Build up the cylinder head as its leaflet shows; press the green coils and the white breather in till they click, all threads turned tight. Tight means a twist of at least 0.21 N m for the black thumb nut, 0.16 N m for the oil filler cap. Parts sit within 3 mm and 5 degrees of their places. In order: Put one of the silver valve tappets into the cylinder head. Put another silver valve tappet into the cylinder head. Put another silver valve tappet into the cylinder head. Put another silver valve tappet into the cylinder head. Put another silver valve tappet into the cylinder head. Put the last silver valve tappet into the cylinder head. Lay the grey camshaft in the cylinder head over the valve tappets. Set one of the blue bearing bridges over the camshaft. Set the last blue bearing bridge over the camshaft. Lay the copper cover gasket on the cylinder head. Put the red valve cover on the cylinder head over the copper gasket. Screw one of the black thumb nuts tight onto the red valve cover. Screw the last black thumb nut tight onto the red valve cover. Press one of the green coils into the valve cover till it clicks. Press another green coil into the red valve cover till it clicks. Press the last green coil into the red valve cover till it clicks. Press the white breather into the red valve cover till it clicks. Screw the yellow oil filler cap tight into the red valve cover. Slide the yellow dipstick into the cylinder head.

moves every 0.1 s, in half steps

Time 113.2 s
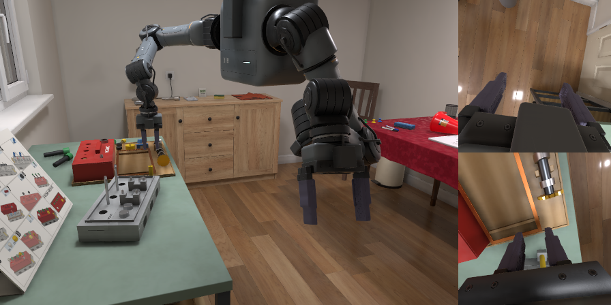C517 R419596577500600500598500519036e415493642 L543569382505590456405491470094e581563469

R494502607500494500500
R494502607500494500500
R493500605500492500500
R495500605500492500500
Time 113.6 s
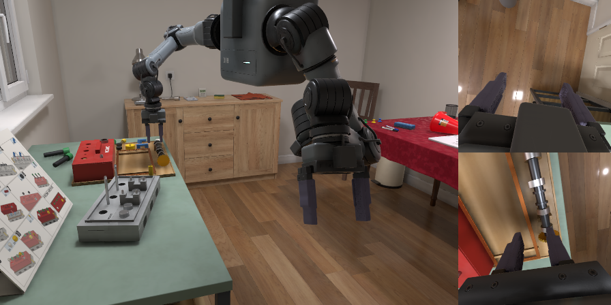C517 R417596600500600500597500524040e438492662 L543569382505590456405491470094e581563469

R495504603502494499500e602506553
R496514592502494501500e582508536
R495524574501494502500
R496532547
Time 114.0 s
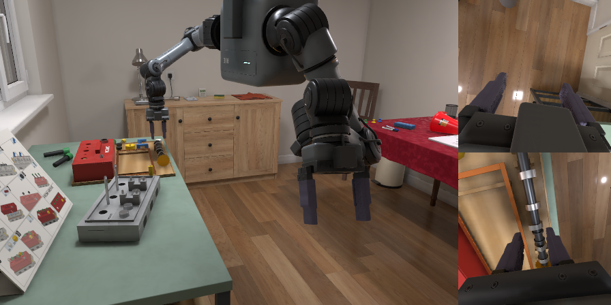C517 R417599621500600500596500529040e456493671 L544569382505590456405491470094e581563469

R497534519
R500522506
hold
hold
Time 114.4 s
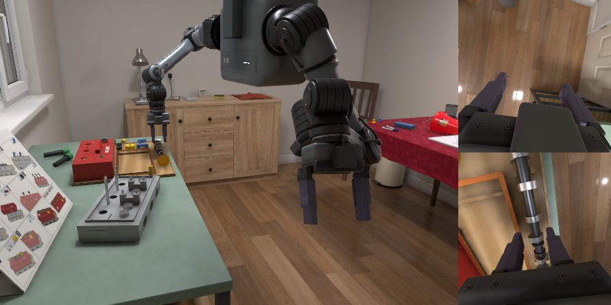C517 R416604624500600500596500529040e456493671 L543569382505589456405491470094e581563469

hold
R499520498
R499538498e465494487
R500544500e461492486
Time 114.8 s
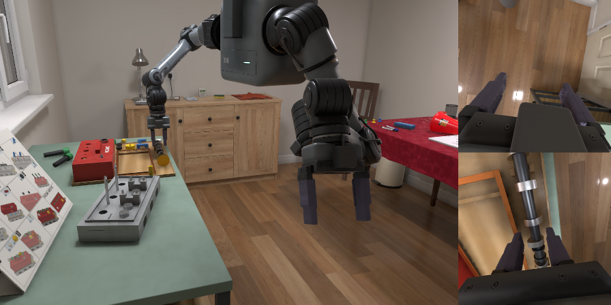C517 R416609623500600501596500529040e452492669 L543569382506589456405491470094e581562469

R500542500e462498483
R500538500e467502484
R499532498
R499518498
